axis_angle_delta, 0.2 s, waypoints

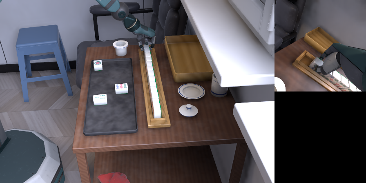R 697 338 59, -4 14 -99, 96 27 0, 12, tips 15 28 125, 15 65 125, 7 44 67. Camera 930 -972 779, -17 79 -59, 98 19 -3

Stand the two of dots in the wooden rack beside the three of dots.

position: 0.0 -0.1 0.0; rotation: 0.33 0.85 0.41 0.1; gripper: 1.2; thumb: 0.0 -0.1 0.0; index: 0.0 0.1 0.0; middle: 0.0 0.0 0.0
